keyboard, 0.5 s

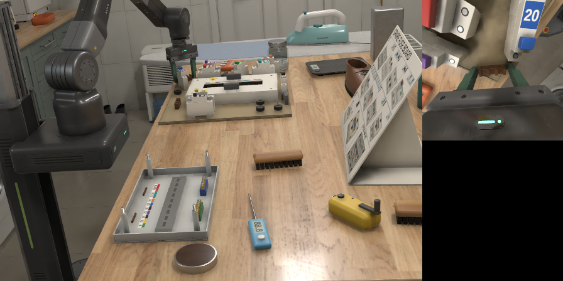R -156 576 2043, 0 100 0, -89 0 -46, 66. Base. Camera 1460, -4 38 92, 100 10 0

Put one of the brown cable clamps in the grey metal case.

> x23
